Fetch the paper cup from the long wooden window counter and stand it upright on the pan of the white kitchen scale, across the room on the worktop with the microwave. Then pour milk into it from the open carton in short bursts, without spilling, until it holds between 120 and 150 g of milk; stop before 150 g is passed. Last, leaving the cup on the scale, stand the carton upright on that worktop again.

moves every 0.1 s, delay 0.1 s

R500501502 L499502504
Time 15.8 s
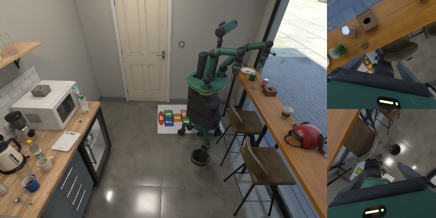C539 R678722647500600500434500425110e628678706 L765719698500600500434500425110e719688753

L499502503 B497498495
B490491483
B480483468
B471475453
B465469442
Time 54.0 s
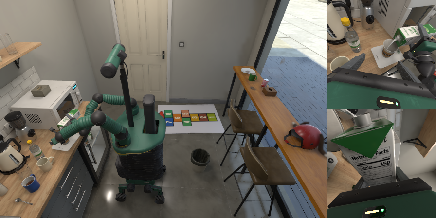C539 R278773554425499566500400498067e360720558 L291770485448569550569500572110e397687458

R502502501495500501500e502499498
R502506502491500503500
R502509501488500503500
R502509500487500503500
R501508500487500503500
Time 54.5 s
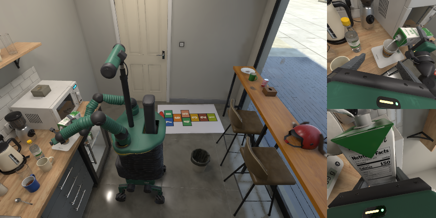C539 R278777554425506566503401513067e360719558 L291770485448569550569500572110e397687458

R501506500490500503500
R501503500493500502500
R502500500
hold
hold
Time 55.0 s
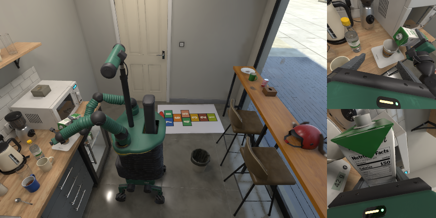C539 R278780554425512564507404526067e359719560 L291770485448569550569500572110e397687458

hold
hold
hold
hold
hold
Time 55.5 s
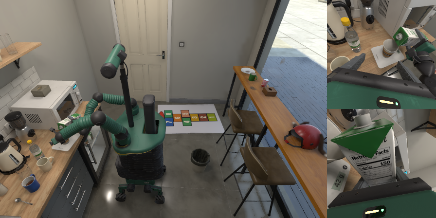C539 R278780553425512564507404526067e359719560 L291770485448569550569500572110e397687458

hold
hold
hold
hold
hold
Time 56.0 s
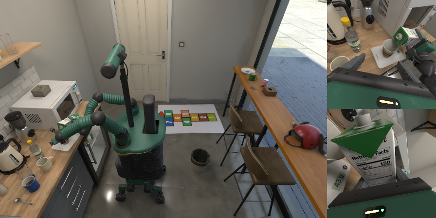C539 R278780553425512564507404526067e359719560 L291770485448569550569500572110e397687458

hold
hold
R502495502504500499500
R502492502507500498500
R502488502511500497500
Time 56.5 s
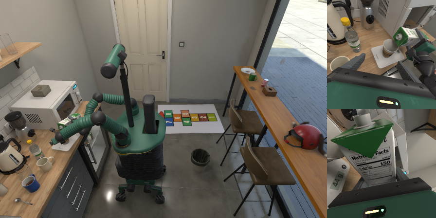C539 R278779554425511565506403523067e359719560 L291770485448569550569500572110e397687458

R502484502515500497500
R501482501517500496500
R501482500516500496500e498504498
R502485500512500497500e497504501
R501489501508500498500
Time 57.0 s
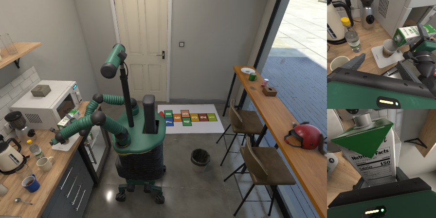C539 R278772554425498566499400496067e360719557 L291770485448569550569500572110e397687458

R501493501504500500500
hold
hold
hold
R502498501
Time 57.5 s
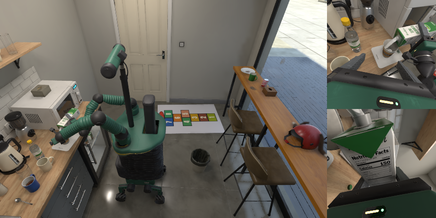C539 R278770554425495566498401490067e360720557 L291770485448569550569500572110e397687458

R502498501499500500500
R502500501497500500500
R502503502495500501500
R502506502491500503500
R502509502488500504500
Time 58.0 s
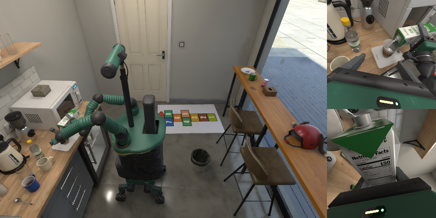C539 R278772554425498566499400495067e360720557 L291770485448569550569500572110e397687458

R502511502486500503500
R501510502487500503500
R501506501490500503500
R502503500493500502500
R502500500
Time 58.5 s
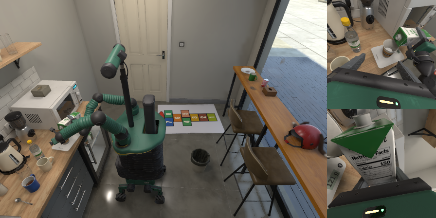C539 R278778554425508566505402517067e359720559 L291770485448569550569500572110e397687458

hold
hold
hold
hold
hold
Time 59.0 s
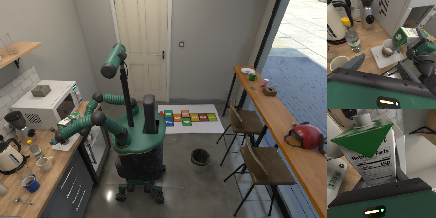C539 R278778554425509565505402519067e359719560 L291770485448569550569500572110e397687458

hold
hold
hold
hold
hold
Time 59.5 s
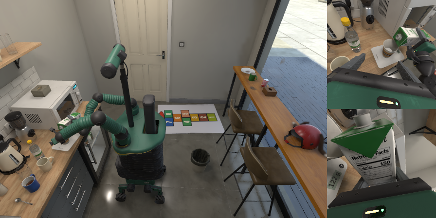C539 R278778554425509565505402519067e359719560 L291770485448569550569500572110e397687458

hold
hold
hold
hold
hold
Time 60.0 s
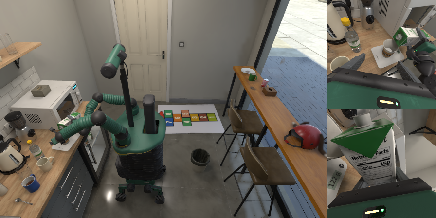C539 R278778554425509565505402519067e359719560 L291770485448569550569500572110e397687458

hold
hold
hold
hold
hold
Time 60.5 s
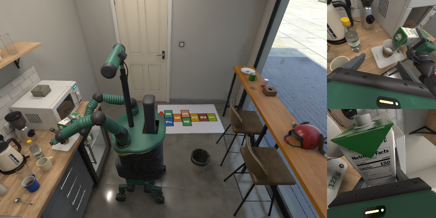C539 R278778554425509565505402519067e359719560 L291770485448569550569500572110e397687458

R501496502502500499500
R501495502505500498500
R502491501508500498500
R502488501510500498500
R502487501511500497500
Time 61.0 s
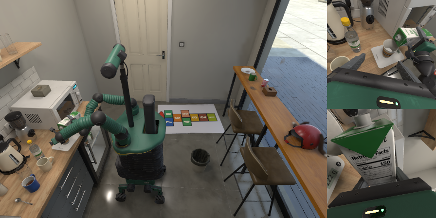C539 R278776554425505566502401510067e359720559 L291770485448569550569500572110e397687458

R502487501511500497500
R501489500509500498500
R501491500506500499500
hold
hold
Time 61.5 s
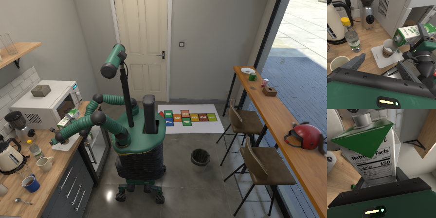C539 R278772554425497566498400494067e360720557 L291770485448569550569500572110e397687458

hold
hold
hold
hold
R502500501497500501500
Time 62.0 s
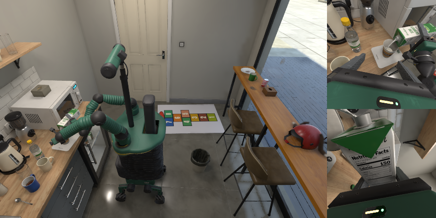C539 R278772554425497566498400494067e360719557 L291770485448569550569500572110e397687458

R502503502494500502500
R502506502491500503500e496503505
R501509501488500503500e495503507
R501510501487500503500
R501509501487500503500
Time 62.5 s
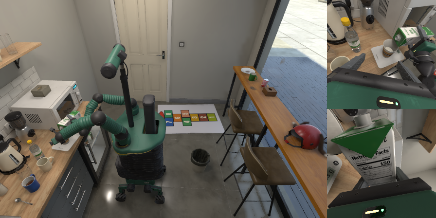C539 R278776554425504566502400509067e359720559 L291770485448569550569500572110e397687458

R502506500490500503500
R502503500493500502500
hold
hold
R501498501
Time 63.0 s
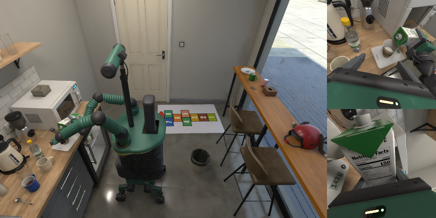C539 R278779554425511565506403523067e359719561 L291770485448569550569500572110e397687458

hold
hold
hold
hold
hold
